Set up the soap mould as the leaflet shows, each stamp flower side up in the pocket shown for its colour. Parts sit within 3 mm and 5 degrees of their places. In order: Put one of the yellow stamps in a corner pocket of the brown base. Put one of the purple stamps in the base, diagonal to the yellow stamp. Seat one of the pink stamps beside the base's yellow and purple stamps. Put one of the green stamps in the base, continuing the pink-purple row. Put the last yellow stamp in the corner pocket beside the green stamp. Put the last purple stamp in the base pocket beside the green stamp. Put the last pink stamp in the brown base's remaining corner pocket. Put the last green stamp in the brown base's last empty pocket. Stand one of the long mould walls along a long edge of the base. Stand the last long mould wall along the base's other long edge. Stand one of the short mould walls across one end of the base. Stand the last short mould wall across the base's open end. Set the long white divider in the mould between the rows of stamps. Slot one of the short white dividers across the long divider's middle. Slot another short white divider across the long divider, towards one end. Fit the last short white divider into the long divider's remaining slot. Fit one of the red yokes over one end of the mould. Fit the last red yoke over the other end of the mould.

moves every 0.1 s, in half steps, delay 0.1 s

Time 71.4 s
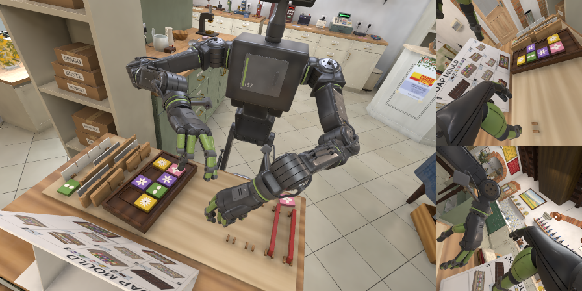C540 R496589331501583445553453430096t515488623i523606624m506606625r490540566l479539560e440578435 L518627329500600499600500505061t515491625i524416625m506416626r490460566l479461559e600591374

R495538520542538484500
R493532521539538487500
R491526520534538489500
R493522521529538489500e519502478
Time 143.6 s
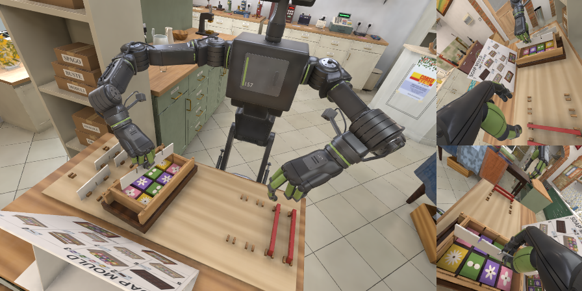C540 R456626370501600501587500451000t515540625i525554626m507554625r490543556l478542551e429571453 L552601331501600500599499517061t515491625i524416625m506416626r490460566l479461559e630583375

R506500501500494500500
hold
hold
hold
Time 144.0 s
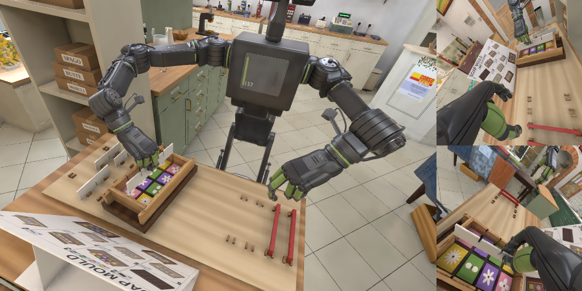C540 R457626370501600501590500455000t515540625i525554626m507554625r490543556l478542551e430571452 L552601331501600500599499517061t515491625i524416625m506416626r490460566l479461559e630583375

hold
R499502502501502498500
R497506503503506495500
R497508503503506493500
R497508503503506495500
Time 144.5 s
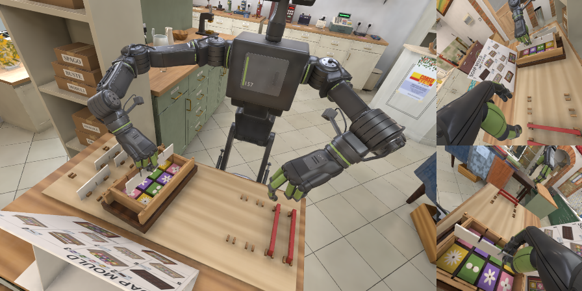C540 R456628370504600502588497453000t515540625i525554626m507554625r490543556l478542551e430572452 L552601331501600500599499517061t515491625i524416625m506416626r490460566l479461559e630583375

R501510503
R501510503
R502508501
R502508501
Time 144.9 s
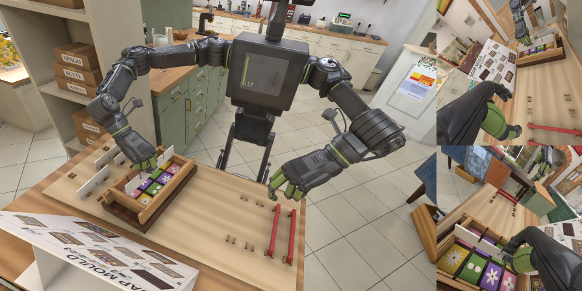C540 R456630370505600503587497451000t515540625i525554626m507554625r490543556l478542551e430573452 L552601331501600500599499517061t515491625i524416625m506416626r490460566l479461559e630583375

R502510501
R501510503
Rt503512495i498493497m499496498
hold
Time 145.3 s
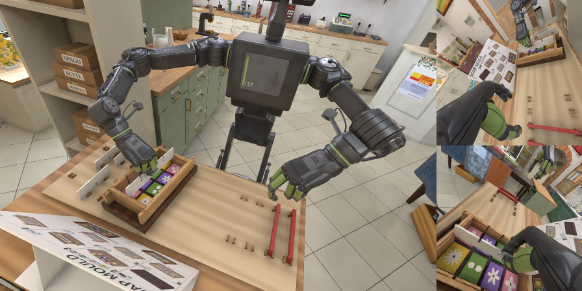C540 R456633370505600503587497451000t515540624i524554626m507555625r490543556l478542551e430574451 L552601331501600500599499517061t515491625i524416625m506416626r490460566l479461559e630583375

hold
hold
R504512502504500502500
R504526500505500503500
R504534500
